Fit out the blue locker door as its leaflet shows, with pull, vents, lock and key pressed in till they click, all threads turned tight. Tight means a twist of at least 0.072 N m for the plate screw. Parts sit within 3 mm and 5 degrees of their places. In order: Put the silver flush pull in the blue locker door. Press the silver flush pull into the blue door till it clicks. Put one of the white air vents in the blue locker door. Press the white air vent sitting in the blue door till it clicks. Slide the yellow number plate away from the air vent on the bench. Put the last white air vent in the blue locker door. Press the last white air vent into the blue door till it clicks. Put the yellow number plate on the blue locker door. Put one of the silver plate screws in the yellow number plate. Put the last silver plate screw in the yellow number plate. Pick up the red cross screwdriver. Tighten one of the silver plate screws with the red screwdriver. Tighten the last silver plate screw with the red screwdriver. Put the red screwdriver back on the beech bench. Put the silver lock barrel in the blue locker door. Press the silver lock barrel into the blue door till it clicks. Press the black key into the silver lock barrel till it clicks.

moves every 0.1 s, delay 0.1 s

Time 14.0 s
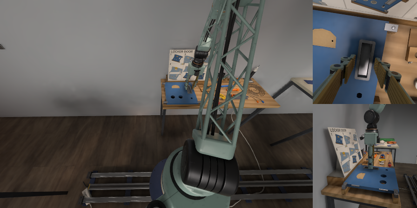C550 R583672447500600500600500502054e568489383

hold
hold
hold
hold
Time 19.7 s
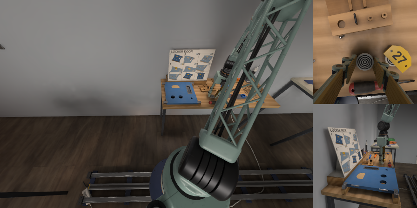C550 R639679429500600500597500478048e605496374

R476466498499497500500
R464473496499494500500
R454484496499493500500
R449494496499492501500
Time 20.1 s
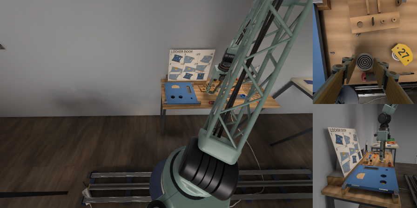C550 R624668428501600501599499485048e593485369

R447498495499492501500
R447499495499492502500
R447500496499492502500
R448500496499492502500
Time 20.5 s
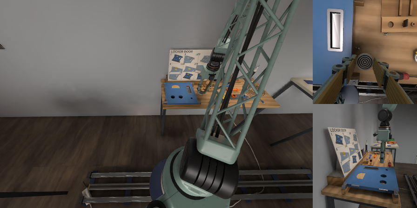C550 R601667426502600500600498497048e579480371

R448500495500492502500
R447500495500492502500
R447500495499492502500
R447500495499492502500
